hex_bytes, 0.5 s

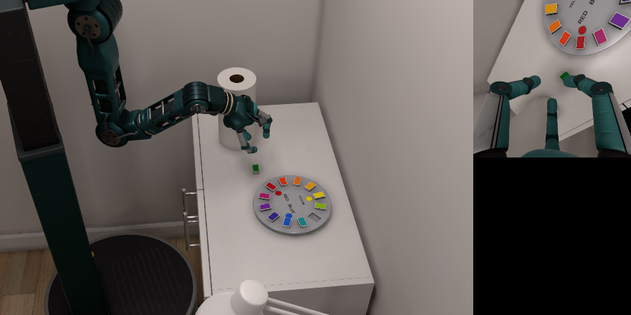R 54 1129 1263, 40 91 11, -88 41 -25, 44, tips 0 -30 153, 26 15 152, -26 15 153. Base. Camera 1255, 0 69 73, 100 0 0

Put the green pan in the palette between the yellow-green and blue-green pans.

7FC8A4959800800800B3E800800800800800800800800800800800800
